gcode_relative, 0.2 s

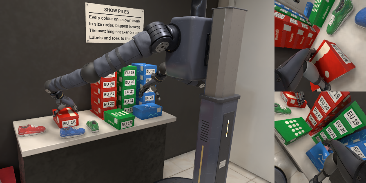R 363 7 146, -1 -9 -100, 95 30 -3, 96, tips 15 -25 115, 21 118 117, 4 119 117, -12 120 113, -28 115 94. L 592 462 50, 40 8 -91, 2 100 10, 96, tips 15 17 120, 21 -112 121, 4 -107 125, -12 -107 121, -28 -103 103. Base. Camera -664 855 508, 78 -57 -23, -58 -81 4

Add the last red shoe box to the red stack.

T1 G91 G1 X0.0 Y0.0 Z0.0 A0.0 B0.0 C0.0 S95.7
T2 G91 G1 X1.0 Y-2.3 Z19.5 A0.0 B0.0 C0.0 S95.3
T2 M100 (index) 0.2 0.9 1.1
